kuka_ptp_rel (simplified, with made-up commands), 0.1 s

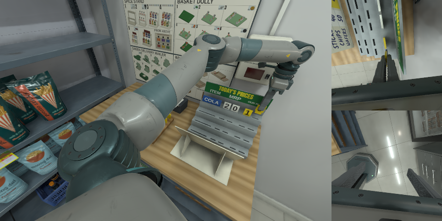R joints -14 130 20 119 -55 74 -144, 457 -393 350, 0 0 -100, 0 -100 0, 128. L joints 103 24 -105 59 -76 88 147, 771 231 232, 0 1 -100, 91 41 0, 5. Torso joints 766. Base. Head 57 41. Camera 102 70 640, 41 64 -65, 84 -54 0

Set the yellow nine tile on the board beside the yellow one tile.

R: PTP_REL {A1 0.05, A2 -0.04, A3 -0.02, A4 0.03, A5 -0.02, A6 0.01, A7 0.00}
L: PTP_REL {A1 -0.25, A2 -0.04, A3 -0.03, A4 0.07, A5 -0.14, A6 -0.26, A7 0.11}
L: GRIP(0.0)
